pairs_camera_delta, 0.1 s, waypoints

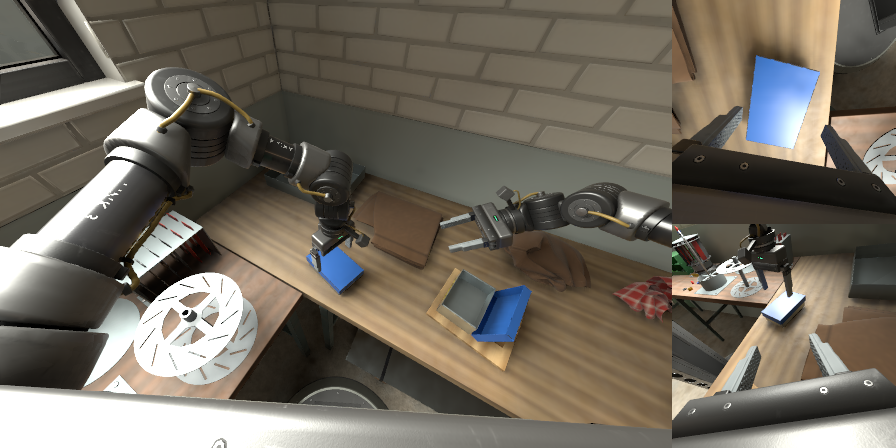R 300 32 592, -88 29 37, 2 -75 66, 68. L -6 90 653, 0 66 75, -74 51 -45, 110. Base. Head 3 49. Camera 1422, 0 -66 -75

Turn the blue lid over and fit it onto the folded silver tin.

R: position x=+0 y=+0 z=-1 rotation rx=+0.1 ry=-0.6 rz=+0.7 | L: position x=+0 y=-8 z=-27 rotation rx=-0.3 ry=+0.3 rz=-0.3 | base forward=+0 left=+0 turn_left=+0.0 | head pan=-0.8 tilt=-0.1
